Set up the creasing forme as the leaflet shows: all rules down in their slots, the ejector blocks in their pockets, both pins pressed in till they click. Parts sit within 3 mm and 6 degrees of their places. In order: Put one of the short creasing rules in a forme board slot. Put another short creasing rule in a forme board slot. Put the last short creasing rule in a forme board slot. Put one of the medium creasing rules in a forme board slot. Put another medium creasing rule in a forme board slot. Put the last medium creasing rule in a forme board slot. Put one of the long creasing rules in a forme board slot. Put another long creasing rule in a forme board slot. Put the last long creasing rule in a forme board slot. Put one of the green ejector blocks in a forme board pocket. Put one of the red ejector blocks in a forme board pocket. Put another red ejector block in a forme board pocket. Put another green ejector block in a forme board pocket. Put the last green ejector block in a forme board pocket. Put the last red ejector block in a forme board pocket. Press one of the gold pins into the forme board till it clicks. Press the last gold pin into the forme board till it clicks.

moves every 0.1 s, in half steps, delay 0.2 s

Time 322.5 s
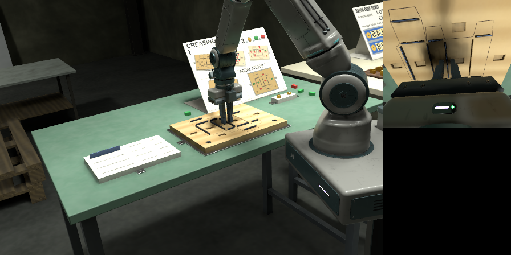C522 R520619556499600501587500549016e544493504

R496484499500496500500
R488470495500488500500
R464464486500478500500
R438468475500468500500
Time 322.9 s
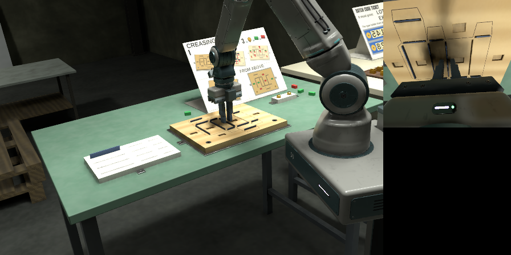C522 R519616555499600501585500552016e546491503

R420476469499462499500
R412482465499462499500
R411486463500462500500
R411490463499462501500
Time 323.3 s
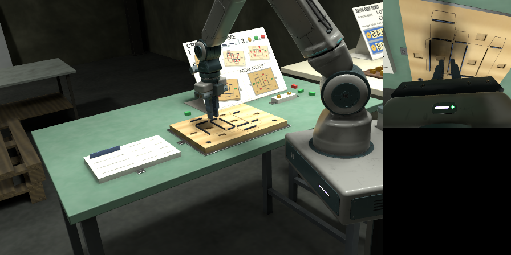C522 R503610549500600501569500572016e544492499

R410492465499462501500
R410494465500464500500
R408494464500462500500
R410496465500462500500
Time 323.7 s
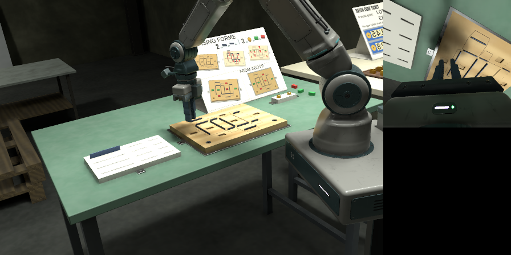C522 R484608542500600501546500589016e537496497

R410500465499462501500
R408500464499462501500e456536492
R410500465500464500500
R410502465501464501500
